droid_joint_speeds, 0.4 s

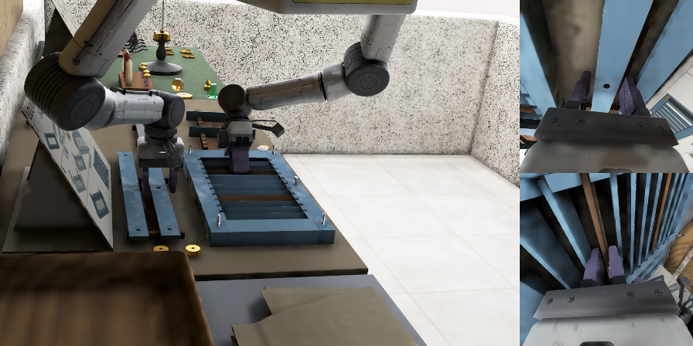R joints 24 16 -63 73 68 -89 -27, 303 -51 831, -62 22 -76, -71 25 65, 12. L joints 10 35 -62 103 25 -77 40, 283 167 828, 0 0 -100, 32 95 0, 47. Torso joints 557. Base. Camera -989 774 1412, 77 -53 -36, -53 -84 9

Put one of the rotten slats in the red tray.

[0.00, 0.00, -0.01, 0.01, -0.02, 0.01, 0.01, 1.00, 0.00, 0.00, 0.00, 0.00, 0.00, 0.00, 0.00, 0.50, 0.000, 0.000, 0.000, 0.000]
